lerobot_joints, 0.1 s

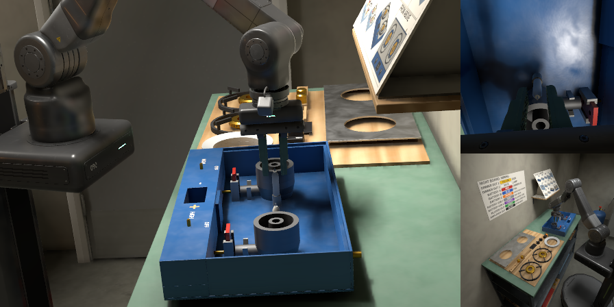R joints 10 52 74 0 54 -118, 613 -160 910, 0 0 -100, -95 -31 0, 22. Torso joints 499. Base. Camera 1037 -1394 1416, -36 87 -34, 93 35 -8
{"j1.pos": 9.6, "j2.pos": 51.7, "j3.pos": 74.0, "j4.pos": -0.1, "j5.pos": 54.3, "j6.pos": -117.9, "grip.pos": 20, "t1.pos": 499.5, "forward.pos": 0.0, "left.pos": 0.0, "turn_left.pos": 0.0}

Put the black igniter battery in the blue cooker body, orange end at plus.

{"j1.pos": 8.6, "j2.pos": 49.8, "j3.pos": 74.5, "j4.pos": -0.1, "j5.pos": 55.8, "j6.pos": -113.1, "grip.pos": 20, "t1.pos": 499.4, "forward.pos": 0.0, "left.pos": 0.1, "turn_left.pos": 0.0}
